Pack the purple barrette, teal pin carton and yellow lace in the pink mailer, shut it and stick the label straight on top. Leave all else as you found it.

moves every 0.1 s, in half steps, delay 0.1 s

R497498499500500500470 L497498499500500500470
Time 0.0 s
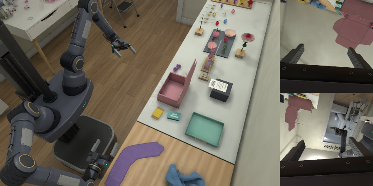C554 R444745350534507594410532531110e380676297 L469722493555507417579529554110e416646517

R494492499496498498500 L498496497503504498500
R486484497488496496500 L496492491507510495500
R472466495475490495500 L493486483515520490500
R460448491461486493500 L488482475523532484500
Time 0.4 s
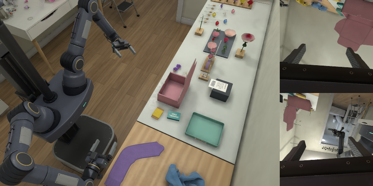C554 R442742349533512594410536526099e379673298 L468721491551509414582526551095e416646516

R451434488451482488500 L486478469530540480500
R444426482445478487500 L486474466533542477500
R443422481442478486500 L487472463536544478500
R443424481442478486500 L487472463536544478500
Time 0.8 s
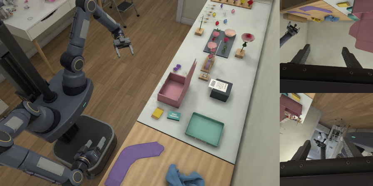C554 R432728346522544587412548498080e369648308 L466717484527524407596503528080e416640510

R444422478442478486500 L487472463536546478500
R444420478442478486500 L486470466533546477500
R444418475441478487500 L487468463533546477500
R444418475441478487500 L486466461533546477500
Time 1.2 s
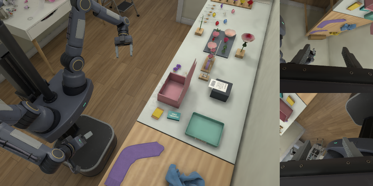C554 R420711341517576563421549463080e351629327 L464711477501546411598484493080e413632501

R446416474442476486500 L485462460534546479500
R449418474443478488500 L483460461533546480500
R449414474442478486500 L482456459531548479500
R448414473442478486500 L480454460530548477500
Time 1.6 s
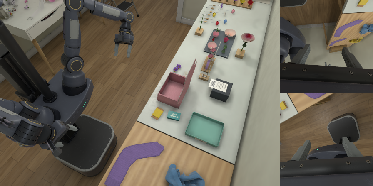C554 R409694336518594528434533433080e330622345 L461703468481568429586476455080e406626492

R450416473443480488500 L480452463531546474500
R454418475446480488500 L478452464531544471500
R463434481458484492500 L479454466529542468500
R475456488474490494500 L481456469525542466500
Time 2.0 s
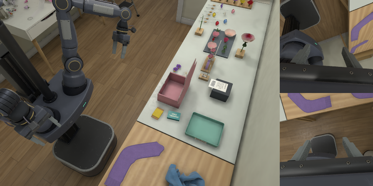C554 R399676330526596492447507415080e311625358 L457693460477586454560476424080e397622486

R487476492486494497500 L483458471524542464500
R495492496494498499500 L485462474523540463500
L488462475519542460500e435496476
L489464476517542462500
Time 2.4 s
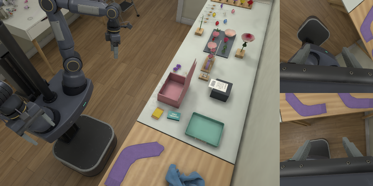C554 R397671329528594483450500413080e306627361 L453684454492597477526479406080e383620481

L491466477516542460500
L491466477515544461500
L491466477513542462500
L491468477512542465500
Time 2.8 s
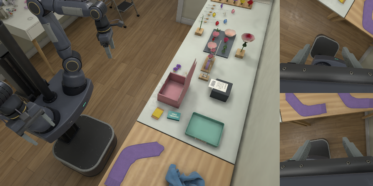C554 R397671329528594484450500413080e306627361 L452677449515598487490489401080e370621478

L495472482510534472500
L497482488506522481500
L498490494503512491500
hold
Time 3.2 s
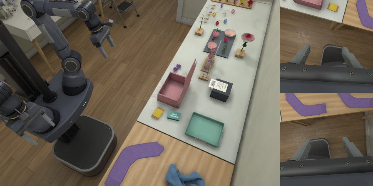C554 R397671329528594484450500413080e306627361 L451672445530595489467499406080e360623479

hold
hold
B501502500
B503508499
B506516499
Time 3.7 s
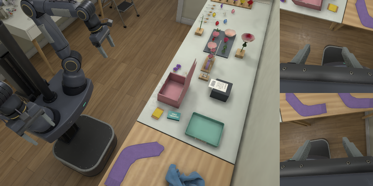C554 R397672329529594484450500413080e307627361 L451671445531595489466500406080e360624480

L503502505500500500500 B509524499
B512531498
B515539497
B517544497
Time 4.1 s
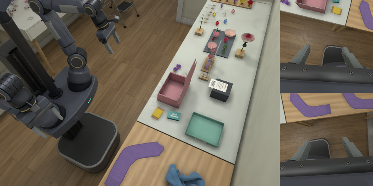C554 R405671337529594484450500413080e314627369 L460671453531595489466500406080e368624487

B519550497
B521555496
B523560496
B524562496
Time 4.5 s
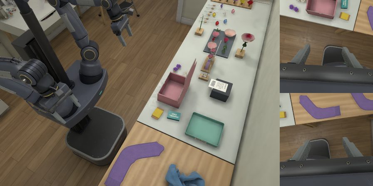C554 R422672353528594483449500414080e329627385 L477671469531595489465500406080e385624502

B524563496
B525565496
B525566496
B525565496
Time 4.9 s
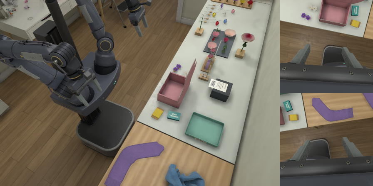C554 R443671374528594483448500415080e350627406 L499671488530595488464500407080e407624523

B525565495
B524561496
B522558496
B521554496
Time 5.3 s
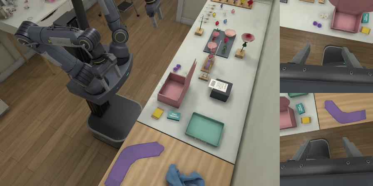C554 R463671393528594482447500415080e371627426 L521671507530595488463500407080e429624542

B518548497
B516541498
B513535498
B510528498
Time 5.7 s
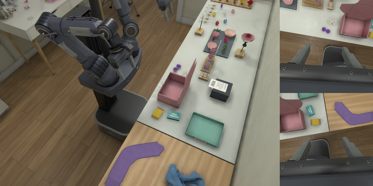C554 R478671407527594482446500416080e388627442 L538672521530595487462500408080e447624558

B508522498
B505513499
B502505500
hold
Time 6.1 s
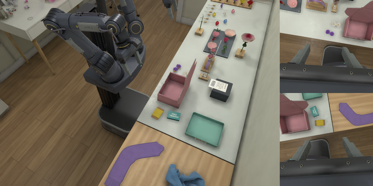C554 R485671413527594482446500416080e395627449 L544672526530595487461500408080e455624564

hold
hold
hold
hold
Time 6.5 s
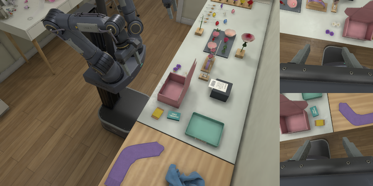C554 R484671412528594482446500416080e395627449 L544671526530595487461500408080e455624565

R500504500 L500504500
R500514500e500514500 L500514500e500514500
R500524500e500526500 L500524500e500528500
R498532501e500536500 L498532501e500536500
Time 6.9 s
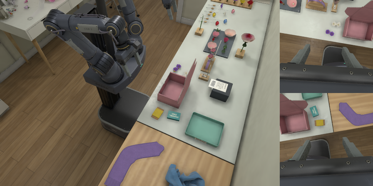C554 R484674412528594482446500416080e395628449 L544674526530595487461500408080e455625565

R498538501e500538500 L500538500e500538500
R500548500e498542501 L500548500e500540500
R500552500e500542500 L500552500e500542500
R500544500e500542500 L498544501e498542501
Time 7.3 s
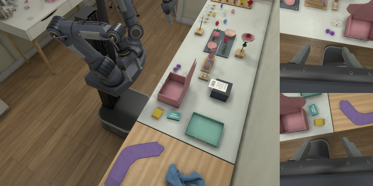C554 R484683412527594482446500416080e395636450 L544683525530595487461500408080e455633565

R500538500e500542500 L498538501e500542500
R500538500e500542500 L500540500e500542500
R500542500e500542500 L500542500e500542500
R500542500e500540500 L500542500e500540500
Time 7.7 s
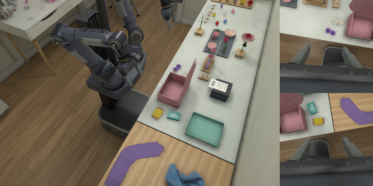C554 R484692412528594482446500416080e395645450 L544692525530595487461500408080e455642565

R498542501e500542500 L501540502e500542500
R498540501e500542500 L501540502e500542500
R501538502e500542500 L498540501e500542500
R501542502e500542500 L498542501e500542500
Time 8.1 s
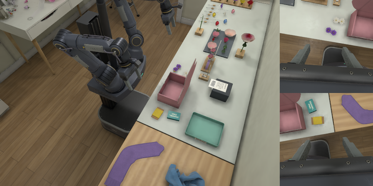C554 R484701412528594482446500416080e395654450 L544701526530595487461500408080e455651565

R500540500e500542500 L500540500e500542500
R500538500e500540500 L500540500e500540500
R500540500e500540500 L500542500e500540500
R500542500e500542500 L500542500e500542500
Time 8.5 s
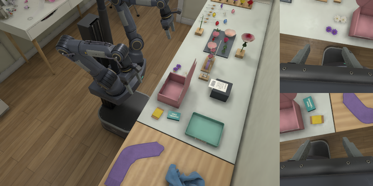C554 R484710412528594482446500416080e395663450 L544710526530595487461500408080e455660565

R500542500e500544500 L500540500e500544500
R500542500e500544500 L498540501e500544500
R498540501e500542500 L498540501e500542500
R498540501e500542500 L500542500e500542500
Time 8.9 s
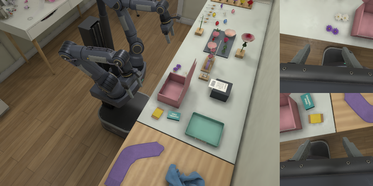C554 R484720412528594482446500416080e395672450 L544719526530595487461500408080e455669565

R500540500e500542500 L500542500e500542500
R500540500e500542500 L500538500e500542500
R500536500e502542499 L500534500e500542500
R500524500e502538499 L500526500e502538499
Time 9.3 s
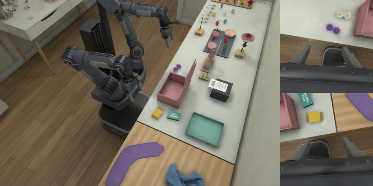C554 R484728412527594482446500416080e395681450 L544728525530595487461500408080e455678565

R500516500e502524499 L500516500e500524500
hold
hold
hold
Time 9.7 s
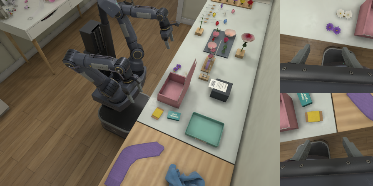C554 R484731412528594482446500416080e395686449 L544731525530595487461500408080e455684565

hold
R501502502500500500494 L501504502500500500477
R510506500500498500500 L505510497499494506500
R523514499500496500500 L515520490498488511500
R547528495500492500500 L528538481499478520500
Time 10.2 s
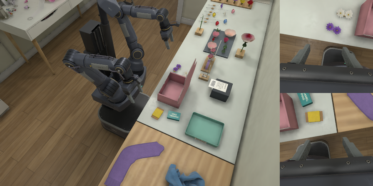C554 R485732412528594482446500416080e396686449 L544732525529595488463499407080e456683564

R569542492500490500500 L539556471499468527500
R584550491500488500500 L538566464499460527500
R588552491500486500500 L535566462500454524500
R591552491500486500500 L528562464501450516500
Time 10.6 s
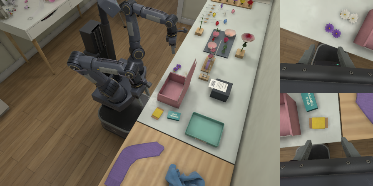C554 R498740411528595484452500412074e406683440 L551743520514599492485494401057e477680565

R593554490499486498500 L522556468506448508500
R588552491499486498500 L514544474507448500500
R588552491499486498500 L508534480507446495500
R583548490501486497500 L504526485507446493500
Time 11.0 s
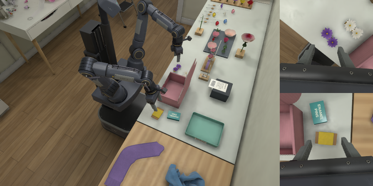C554 R518752409529595487462500408074e424682427 L556755513508600499523497403057e501684571

R572544492502488499500 L504522488507446493500
R553532493500492500500 L505520489506446491500
R534518496499494498500 L504518492506450491500
R512506499 L499512496505462494500
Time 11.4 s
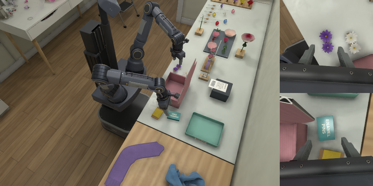C554 R534761407530595491470500405074e440686418 L558760509512599509559500419057e511687570

L499506498504474495500
L499502498
hold
L498500501500500500500
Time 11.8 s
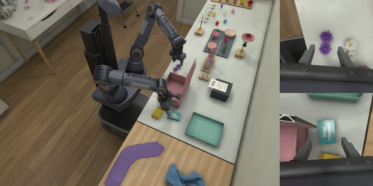C554 R536762407531595491471500404074e442686417 L558762509513598514574500433057e515688568

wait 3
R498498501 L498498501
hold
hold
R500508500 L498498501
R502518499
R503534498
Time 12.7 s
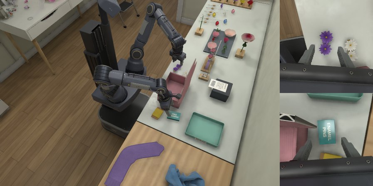C554 R536763407531595491471500404074e442686417 L558762509513598514574500433057e515688568

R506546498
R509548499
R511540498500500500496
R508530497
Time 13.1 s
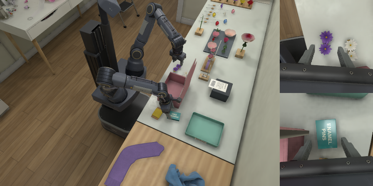C554 R537772406531595491471500404074e446688415 L558762509513598514574500433057e515688568

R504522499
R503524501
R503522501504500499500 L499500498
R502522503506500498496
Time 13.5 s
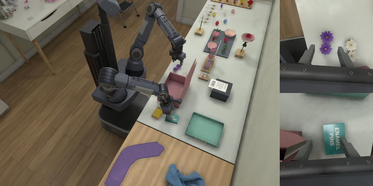C554 R538774405531594488470497405071e448688415 L558762509513598514574500433057e515688568

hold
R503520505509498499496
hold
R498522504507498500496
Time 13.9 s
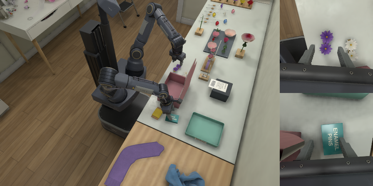C554 R539774405531594487470497405064e449689415 L558762509513598514574500433057e515688568

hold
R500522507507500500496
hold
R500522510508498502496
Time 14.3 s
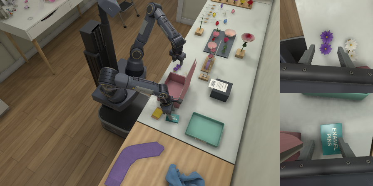C554 R539774405531594487470496405059e448689415 L558762509513598514574500433057e515688568

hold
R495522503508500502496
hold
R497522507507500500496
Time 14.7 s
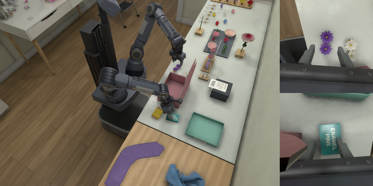C554 R539774405531594487471497404052e449689415 L558762509513598514574500433057e515688568

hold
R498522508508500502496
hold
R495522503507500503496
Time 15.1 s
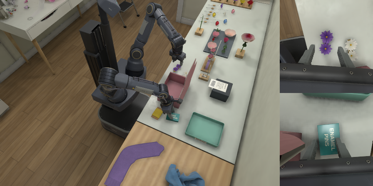C554 R539774405532594488471497404045e449689415 L558762509513598514574500433057e515688568

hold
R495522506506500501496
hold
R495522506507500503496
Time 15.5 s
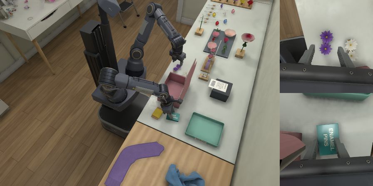C554 R539774405532594488471497404042e448689415 L558762509513598514574500433057e515688568

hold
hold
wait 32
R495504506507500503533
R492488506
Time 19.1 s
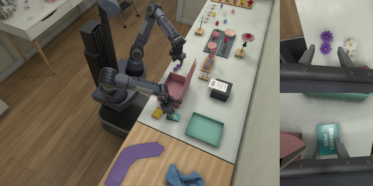C554 R539774405532594488471497404041e448689415 L558762509513598514574500433057e515688568

R483478500
R473474496503500498500
R479484497
hold
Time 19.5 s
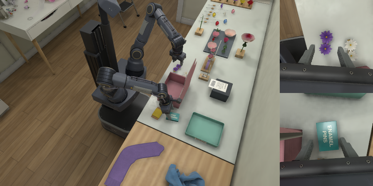C554 R536771405531595490471499404074e444688416 L558762509513598514574500433057e515688568

hold
hold
hold
R500506500
R502514499500498500500
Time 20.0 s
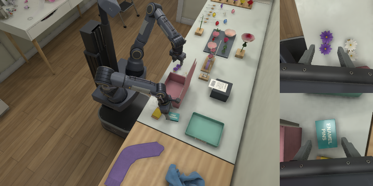C554 R535770405531595491471500404074e443687416 L558762509513598514574500433057e515688568

R503524498
R506528498500498500500
R506524498500498500500
R503516498500498500500
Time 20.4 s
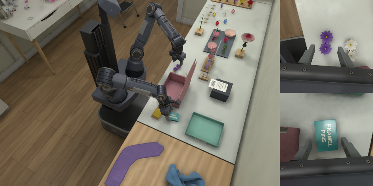C554 R536775404531595491472500404074e446688415 L558762509513598514574500433057e515688568

hold
hold
R498500501500500500496
hold
hold
